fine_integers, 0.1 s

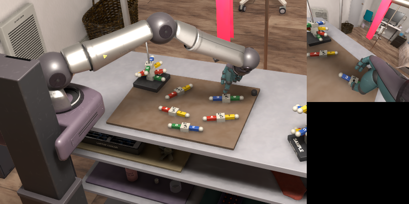R 590 -344 80, -11 30 -95, 94 33 0, 41, tips 15 19 124, 24 74 125, 6 75 125, -10 41 66, -22 39 60. Base. Camera -837 -837 1176, 69 40 -60, 42 -90 -12
58976,-34417,8004,-16540,-23417,-2681,4077,1508,1876,12436,2407,7440,12540,627,7468,12537,-1020,4050,6604,-2170,3898,5968,0,0,0

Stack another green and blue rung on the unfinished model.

58679,-35098,7090,-16929,-23223,-2697,4059,1525,1884,12438,2403,7435,12542,627,7451,12533,-1023,4051,6603,-2143,3901,5983,-5,-20,1
